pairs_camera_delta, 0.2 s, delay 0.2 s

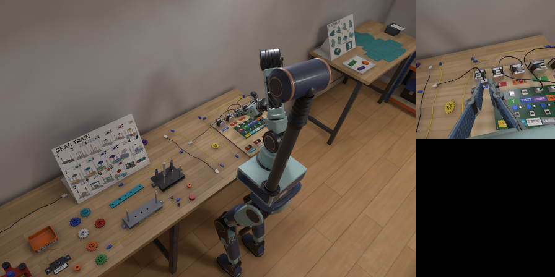R 180 -144 1918, -59 17 79, 64 -49 59, 16. Base. Camera 1384, 9 -70 -71

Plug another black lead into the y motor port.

position x=+42 y=+16 z=+53 rotation rx=+1.3 ry=+3.6 rz=+6.3 grip=-16 | base forward=+0 left=+0 turn_left=+0.0
